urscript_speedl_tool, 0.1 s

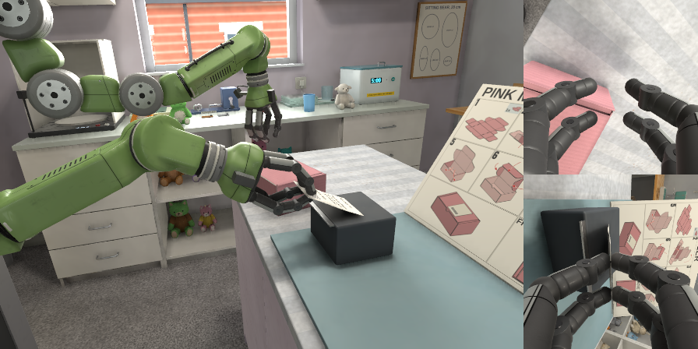R 59 225 513, 88 42 21, 41 -91 10, 0, tips 19 -6 145, 18 6 146, -18 6 146, -18 -6 145. L 1 229 939, 10 99 12, 62 -16 77, 25, tips 19 20 147, 18 -21 146, -18 -21 147, -18 21 147. Base. Camera 1208, -2 35 94, 100 5 0

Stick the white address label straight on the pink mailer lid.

speedl(in_tool([0.000, 0.085, -0.056, 0.00, 0.00, 0.00]), a=5) # right
rq_move(255) # right
set_thumb([0.000, 0.000, 0.000]) # right
set_index([0.000, 0.000, 0.000]) # right
set_middle([0.000, 0.000, 0.000]) # right
set_ring([0.000, 0.000, 0.000]) # right
speedl(in_tool([0.000, 0.000, 0.000, 0.00, 0.00, 0.00]), a=5) # left
rq_move(203) # left
set_thumb([0.000, 0.000, 0.000]) # left
set_index([0.000, 0.000, 0.000]) # left
set_middle([0.000, 0.000, 0.000]) # left
set_ring([0.000, 0.000, 0.000]) # left
set_base([0.000, 0.000, 0.00])
